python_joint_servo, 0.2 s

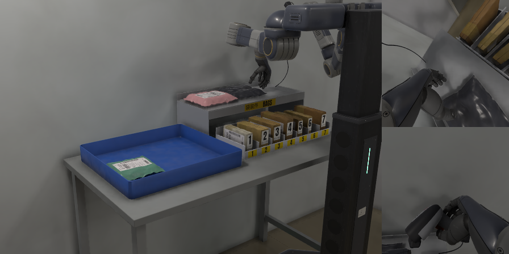R joints 40 62 -24 95 38 -93 37, 597 -306 1229, 34 37 -86, 90 -40 19, 37, tips 15 17 125, 21 69 125, 4 70 125, -13 69 122, -28 67 109. L joints -16 92 -102 45 96 -63 -38, 555 -147 1018, 28 37 -88, 1 92 39, 74, tips 15 -3 124, 21 -93 125, 4 -91 126, -12 -92 122, -27 -92 108. Torso joints 657. Base. Camera -968 1355 1461, 77 -56 -30, -58 -81 -1
right.servo_j([0.701, 1.082, -0.417, 1.657, 0.657, -1.621, 0.654])
right.gripper.move(0.037)
right.move_thumb(0.015, 0.017, 0.125)
right.move_index(0.021, 0.069, 0.125)
right.move_middle(0.004, 0.070, 0.125)
right.move_ring(-0.013, 0.069, 0.122)
right.move_little(-0.028, 0.067, 0.109)
left.servo_j([-0.273, 1.604, -1.781, 0.780, 1.678, -1.105, -0.668])
left.gripper.move(0.074)
left.move_thumb(0.015, -0.003, 0.124)
left.move_index(0.021, -0.093, 0.125)
left.move_middle(0.004, -0.091, 0.126)
left.move_ring(-0.012, -0.092, 0.122)
left.move_little(-0.027, -0.092, 0.108)
torso.move(0.657)
base.move(0.000, 0.000, 0.000)

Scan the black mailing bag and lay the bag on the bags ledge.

right.servo_j([0.725, 1.176, -0.382, 1.630, 0.843, -1.629, 0.455])
right.gripper.move(0.022)
right.move_thumb(0.017, 0.046, 0.117)
right.move_index(0.021, 0.054, 0.121)
right.move_middle(0.004, 0.062, 0.123)
right.move_ring(-0.012, 0.064, 0.121)
left.servo_j([-0.233, 1.647, -1.742, 0.832, 1.695, -1.092, -0.611])
left.gripper.move(0.073)
left.move_index(0.021, -0.091, 0.125)
left.move_middle(0.003, -0.092, 0.126)
left.move_ring(-0.013, -0.091, 0.121)
torso.move(0.659)
